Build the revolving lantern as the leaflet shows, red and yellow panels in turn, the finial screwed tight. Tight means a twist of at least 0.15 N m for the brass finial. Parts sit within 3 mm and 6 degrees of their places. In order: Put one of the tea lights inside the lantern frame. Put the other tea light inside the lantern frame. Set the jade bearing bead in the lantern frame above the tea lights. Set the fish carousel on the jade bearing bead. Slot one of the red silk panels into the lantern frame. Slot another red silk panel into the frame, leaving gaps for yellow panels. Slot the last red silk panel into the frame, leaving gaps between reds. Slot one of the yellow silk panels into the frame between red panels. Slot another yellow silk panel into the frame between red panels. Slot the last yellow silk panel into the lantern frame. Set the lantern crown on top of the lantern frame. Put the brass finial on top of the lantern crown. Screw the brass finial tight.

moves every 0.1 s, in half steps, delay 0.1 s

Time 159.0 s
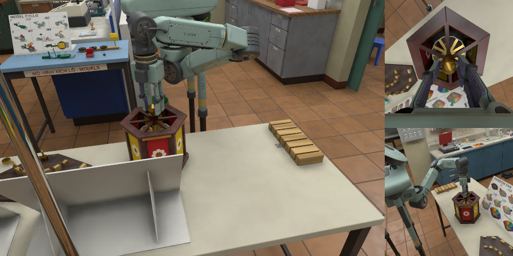C532 R463600444500600500595500470038e541564482

R502500499500384500500e501494506
R500500500500386500500e502502499
R500500500500384500500e500496504
R500500500500388500500e499492507
R500500500499388498500e501498502
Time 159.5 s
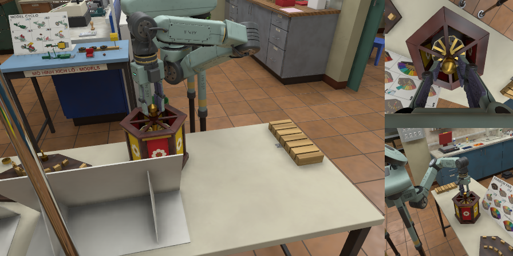C532 R463600444500600500575500566038e541560484

R500500500499384498500e500504496
R500500500500386500500e502502499
R500500500500386500500e502498504
R500500500500384500500e502502499
R500500500500386500500e501504497
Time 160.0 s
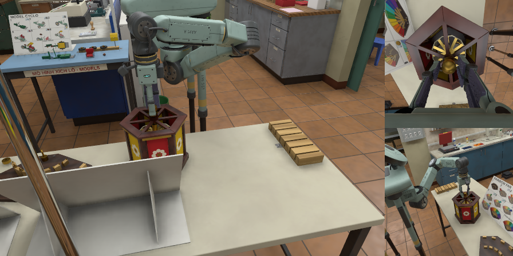C532 R464600444500600500482500598038e541560485

R500500500500388500500e502502499
R500500500500386500500e501498502
R500500500500386500500e500502500
R500500500499386498500e501504497
R500500500499386498500e500500500
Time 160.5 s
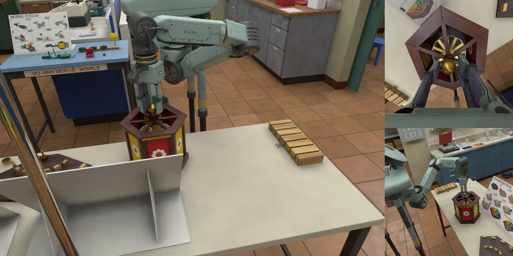C532 R464600444500600500407500537038e541560484

R500500500500384500500e501498502
R500500500500386500500e502504499
R500500500500384500500e501504497
R500500500500386500500e500500500
R500500500500386500500e501498502
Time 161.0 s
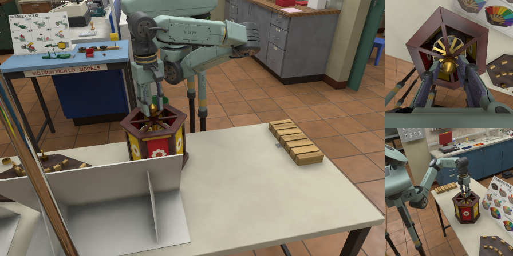C532 R464600444500600500421500439038e541561484

R500500500500394500500e500494504
R500500500500430500500
R500500500500474500500
hold
R500500500500500500487
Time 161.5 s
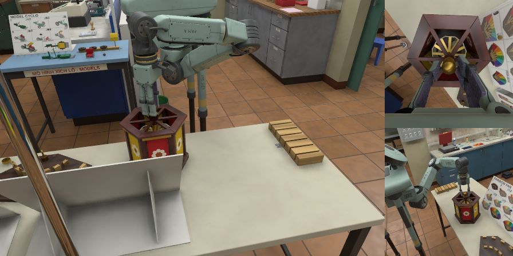C532 R464600444500600500470500405038e541559485

hold
hold
hold
hold
hold
R500500500500546500500e502532477
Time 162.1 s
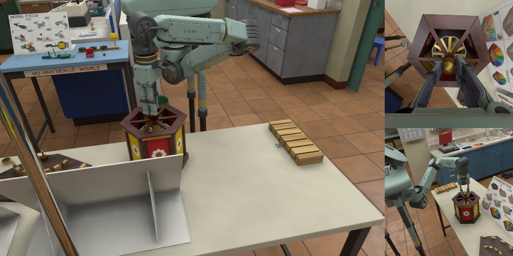C532 R464600444500600500470500405028e541559485

R500500500500592500500
R500500500500614500500
R500500500500618500500e499536474
R500500500500616500500e498510492
R500500500500616500500e500502500
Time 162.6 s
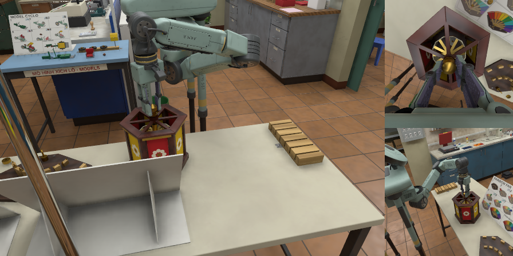C532 R464600444500600500409500457028e541569478

R500500500500618500500e500502500
R500500500502616499500e499502498
R500500500500614500500e499502498
R501500502500614500500e499502498
R501500502500616500500e502496504
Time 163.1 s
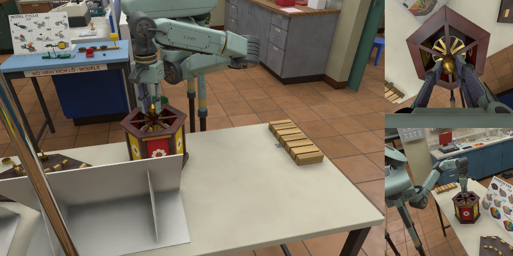C532 R463600444500600500412500548028e541569478

R501500502502618499500e500492504
R500500500502616499500e499494503
R500500500500614500500e500500500
R501500502500616500500e501504497
R500500500500616500500e500506496
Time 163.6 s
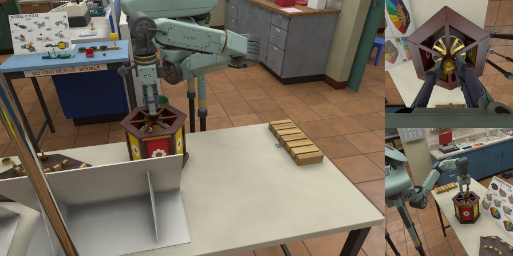C532 R463600444500600500496500600028e541569478

R500500500500616500500e499502498
R502500499500616500500e499496503
R502498499500616500500e500494504
R502498499500616500500e498504496
R500498500500616500500e498502496
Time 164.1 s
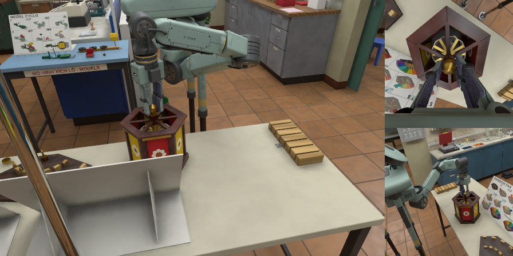C532 R463600444500600500590500544028e541569478

R500498500500614500500e498496501
R500498500500616500500e498496501
R500498500500618500500e499502498
R500498500500618500500e498520486
R500498500500610500510e496526482
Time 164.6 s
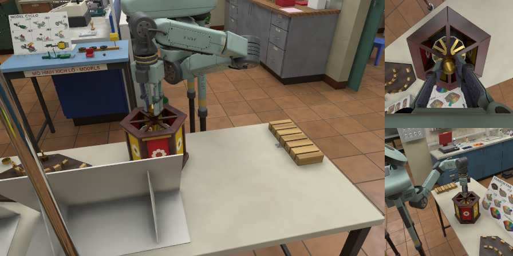C532 R464600444500600500589500455028e541570478

R500498500500572500500
hold
hold
hold
hold
